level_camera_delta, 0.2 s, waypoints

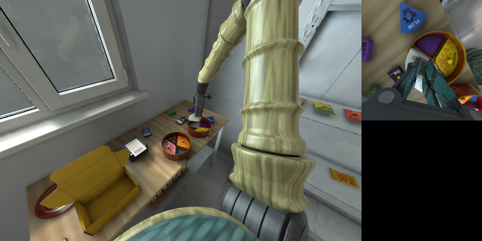R 130 515 727, 0 100 0, -5 0 -100, 14. Base. Camera 637, 0 62 78, 100 0 0

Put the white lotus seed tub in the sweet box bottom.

R499528502500498500486 B501500500
